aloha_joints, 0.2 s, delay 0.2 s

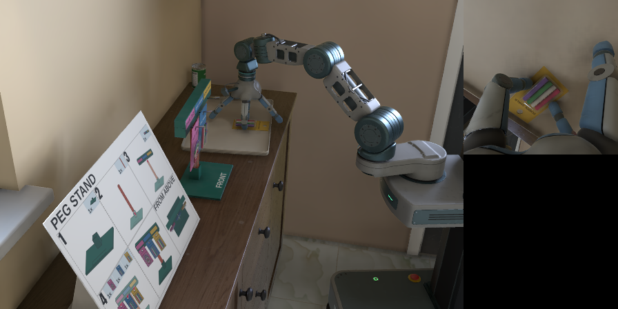R joints -11 53 44 60 0 76 57, 590 -299 22, 0 0 -100, -16 -99 0, 52, tips 0 -34 158, 118 0 143, 0 37 158, -119 0 142. Torso joints 492. Base. Camera 753 1567 931, -5 -87 -49, -100 5 2
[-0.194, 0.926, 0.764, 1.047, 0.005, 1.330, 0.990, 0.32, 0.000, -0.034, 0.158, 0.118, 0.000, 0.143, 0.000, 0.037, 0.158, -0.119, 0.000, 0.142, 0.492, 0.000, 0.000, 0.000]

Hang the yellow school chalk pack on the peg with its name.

[-0.188, 0.918, 0.755, 1.040, 0.004, 1.346, 0.988, 0.23, 0.000, -0.030, 0.156, 0.110, 0.000, 0.149, 0.000, 0.029, 0.155, -0.114, 0.000, 0.146, 0.492, 0.000, 0.000, 0.000]
